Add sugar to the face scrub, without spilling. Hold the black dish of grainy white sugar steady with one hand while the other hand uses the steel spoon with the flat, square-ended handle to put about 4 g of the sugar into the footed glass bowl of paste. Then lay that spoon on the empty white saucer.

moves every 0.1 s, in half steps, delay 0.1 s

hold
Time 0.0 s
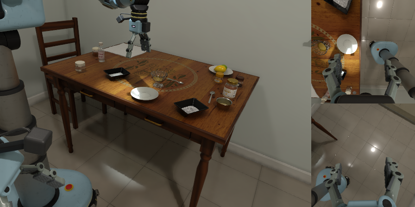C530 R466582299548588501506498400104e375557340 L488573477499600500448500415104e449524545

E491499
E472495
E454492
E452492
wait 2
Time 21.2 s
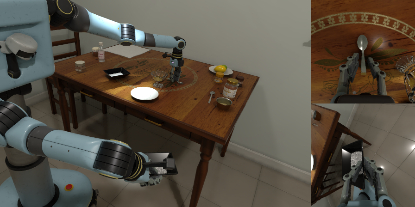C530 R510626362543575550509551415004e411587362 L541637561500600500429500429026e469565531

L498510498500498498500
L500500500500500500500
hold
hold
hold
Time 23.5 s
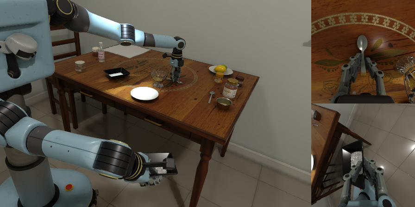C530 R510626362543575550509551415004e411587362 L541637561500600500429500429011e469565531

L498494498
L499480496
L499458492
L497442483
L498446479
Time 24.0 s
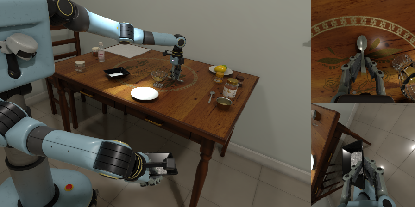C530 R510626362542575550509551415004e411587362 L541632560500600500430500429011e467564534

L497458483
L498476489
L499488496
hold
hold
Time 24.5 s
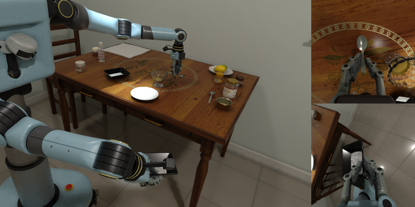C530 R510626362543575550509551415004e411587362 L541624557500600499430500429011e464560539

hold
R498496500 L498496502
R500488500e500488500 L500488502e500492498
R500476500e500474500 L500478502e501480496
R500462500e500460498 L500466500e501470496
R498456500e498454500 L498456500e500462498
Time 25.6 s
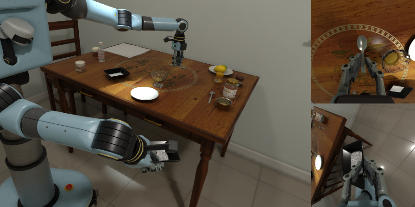C530 R510610363543575550509551415004e411570361 L541609557500600499430500429011e464546538

R500456498e498452498 L500458500e501460496
R498456500e498452500 L500458500e500460498
R498458502e498452500 L500458500e500460498
R498456500e498452500 L498454500e500458498
R498456500e500452498 L498456500e500458498
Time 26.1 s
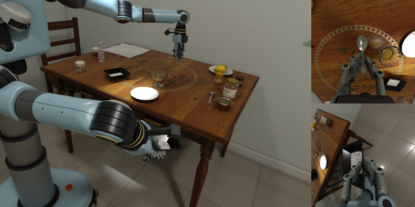C530 R511600362543576550509551415004e411557361 L541598557500600499430500429011e464536537

R498454500e500452498 L498454500e500458498
R500456500e500452498 L500458500e500458498
R500456500e500452498 L500456500e500458498
R498456500e500454500 L498456500e500458498
R498456500e498454500 L498456500e500456498
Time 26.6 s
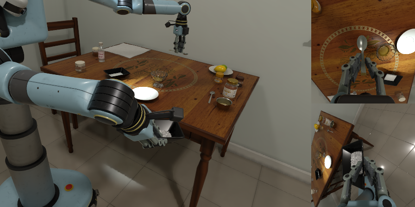C530 R511590362543576550509551415004e411548361 L541589557500600499430500429011e464527537

R498456500e500452500 L498456500e500458498
R500456500e500452498 L500456500e500458498
R500458500e500454498 L498458500e500458498
R498458500e500454500 L498458500e500458498
R498458500e500454500 L498460500e501458496
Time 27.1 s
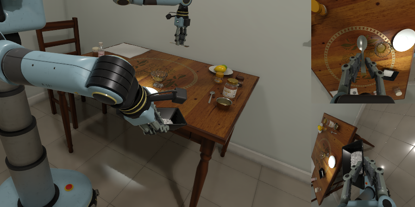C530 R511579362543576550509551415004e411536361 L541578557500600499430499429011e464516536

R498464500e500452498 L500466500e503460494
R498476500e500464498 L500476500e503470494
L500486500
hold
hold
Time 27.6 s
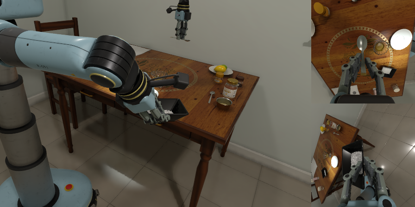C530 R510572362543576550509551415004e411526360 L541571557500600499430499429011e465508535

hold
hold
L497498481502502502500
L497498459501504504500
R500496500 L493498428502508509500
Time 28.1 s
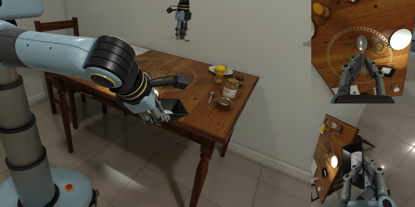C530 R510572362543576550509551415004e411527360 L541571555499600500429499430011e464509535

L489498404502512509500
L485498381502516509500
R498498500 L482496368501518506500
L479496362500518502500
L479496360499518496500
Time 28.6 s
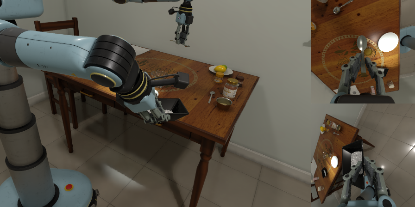C530 R510572362543576550509551415004e411526360 L538570528494600503421497439011e462515534

L479498360496516491500
L481496358494516489500
L481496358496516487500
L483496359497516485500
L485496359497516483500
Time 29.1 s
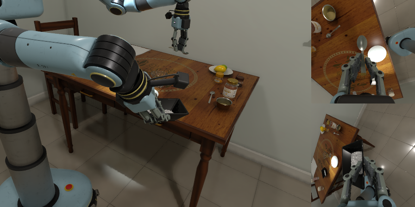C530 R510572362543576550509551415004e411527360 L532569489505600502413505452011e460531523

L485496359497516481500
L487494359497514481500
L487494359497514483500
L489492360499514486500
L489494360500514488500
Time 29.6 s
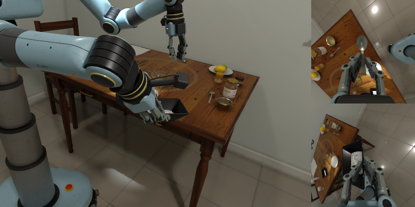C530 R510572362543576550509551415004e411527360 L529568457519598498409517462011e458544501

L491494360502514490500
L491494360503516492500
L491490360509514498500
L489488362514512501500
L482488365521510508500
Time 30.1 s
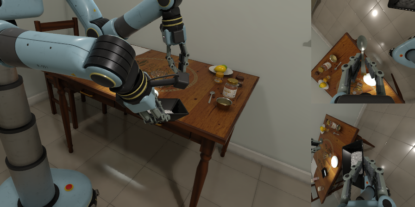C530 R510572362543576550509551415004e411527360 L526566418524597501406523476011e452547455

L473494369526512515500
L459502379528514524500
L449510391527516529500
L446514419525514531500
L451514446520512526500
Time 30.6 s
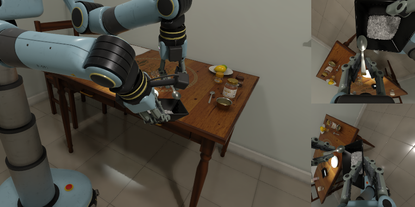C530 R510572362543576550509551415004e411527360 L516567391508598521401510490011e452531431

L461512470512510521500
L473508483506506513500
L485502493503502507500
hold
hold
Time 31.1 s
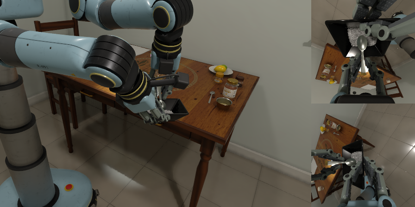C530 R510572362543576550509551415004e411527360 L509569384497595530400498497011e454519423

L500500502498500502500
hold
hold
hold
L498504500
L498508500500498498500
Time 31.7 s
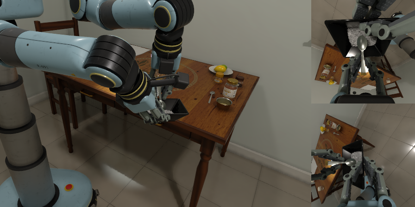C530 R510572362543576550509551415004e411527360 L509569385496596529400497497011e454520423

L498512500
L496514497498496500500
L496516497498496500500
L498514500
L498510500498498498500
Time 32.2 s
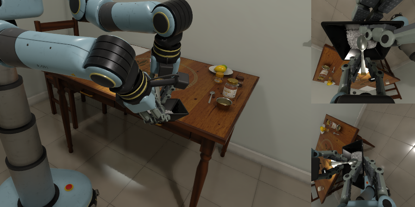C530 R510572362543576550509551415004e411527360 L508573384496596529400498494011e454520423

L498508500
hold
hold
hold
hold
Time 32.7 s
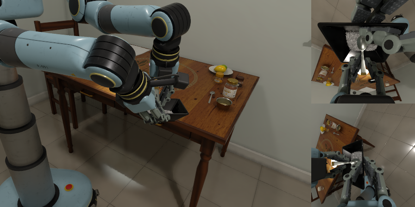C530 R510572362543576550509551415004e411527360 L508575384497596528400498493011e454521424

hold
hold
hold
hold
hold
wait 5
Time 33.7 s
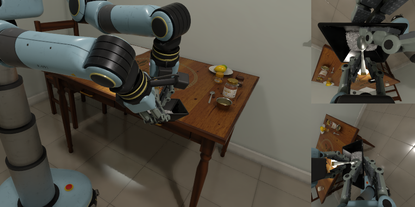C530 R510572362543576550509551415004e411527360 L508575384497596528400498493011e454521424

hold
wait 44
L498498500500500500517
hold
hold
hold
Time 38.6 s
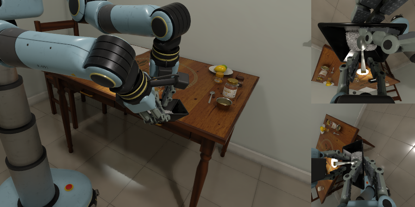C530 R510572362543576550509551415004e411527360 L508575384497596528400498493028e454521424

hold
hold
hold
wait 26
L499498504490498500500
L498494510482498499500
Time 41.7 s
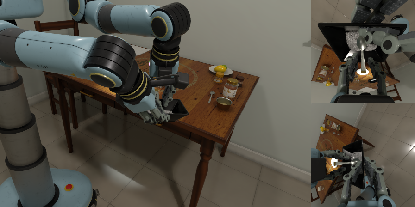C530 R510572362543576550509551415004e411527360 L508575384497596528400498493028e454521424

L497494516472498495500
L495492517467496494500
L495494517464496495500
L497496518464496495500
L497500518464496495500
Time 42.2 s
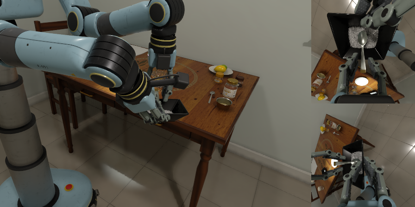C530 R510572362543576550509551415004e411527360 L508573387500600501400500490028e447538434

L495502517464496495500
L495506517462496495500
L495508517462496495500
L497512518464496495500
L497512518464498495500
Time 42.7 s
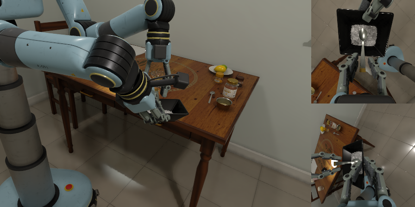C530 R510572362543576550509551415004e411527360 L507574392505595469401500487028e443551451

L497510514470498497500
L498508510480498498500
L497504504490498498500
hold
hold
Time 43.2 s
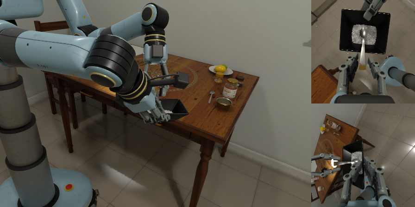C530 R510572362543576550509551415004e411527360 L507576394508587452401500485028e440556460

hold
hold
hold
hold
hold
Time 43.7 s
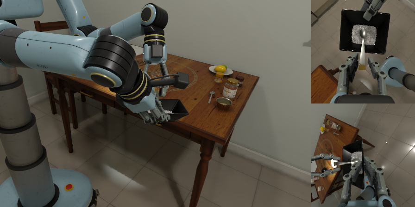C530 R510572362543576550509551415004e411527360 L507576394508587452401500485028e440555460

hold
hold
hold
hold
hold
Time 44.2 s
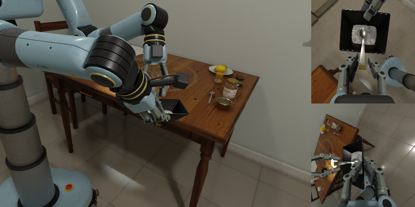C530 R510572362543576550509551415004e411527360 L507576394508587452401500485028e440555460

hold
hold
hold
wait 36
L500500502500500500484
hold
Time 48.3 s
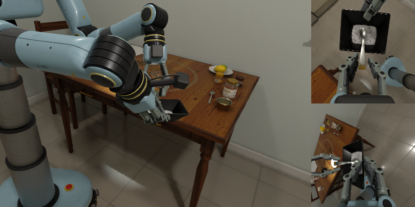C530 R510572362543576550509551415004e411527360 L507576394508587452401500485028e440555460

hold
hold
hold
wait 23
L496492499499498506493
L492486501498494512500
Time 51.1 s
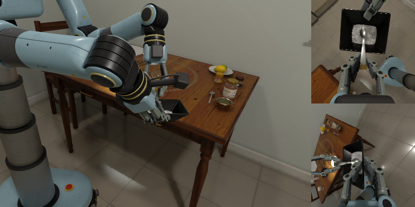C530 R510572362543576550509551415004e411527360 L507576394508587452401500485015e440556461

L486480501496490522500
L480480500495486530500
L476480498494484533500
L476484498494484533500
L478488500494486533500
